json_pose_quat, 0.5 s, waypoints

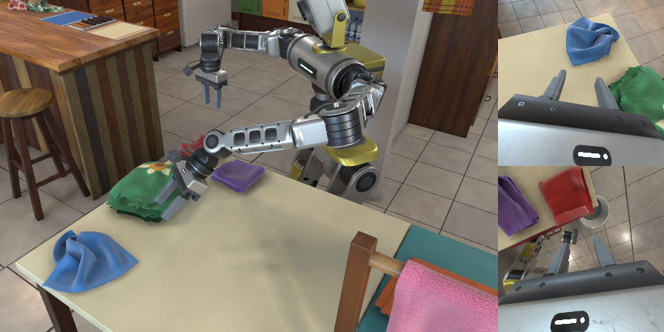R 363 -191 1012, 1 0 -100, 40 -91 0, 45. L 641 263 982, 71 0 -70, -1 -100 0, 54. Base. Camera 762 1098 1659, -32 -76 -56, -92 38 1
{"right": {"position": [0.363, -0.191, 1.012], "rotation": [0.001, -0.978, -0.207, -0.003], "gripper": 0.045}, "left": {"position": [0.641, 0.263, 0.982], "rotation": [0.000, -0.923, 0.005, -0.385], "gripper": 0.054}, "base": [0.000, 0.000, 0.000]}

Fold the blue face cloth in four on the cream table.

{"right": {"position": [0.364, -0.191, 1.012]}, "left": {"position": [0.751, 0.286, 0.878], "rotation": [-0.030, -0.921, 0.003, -0.389]}}
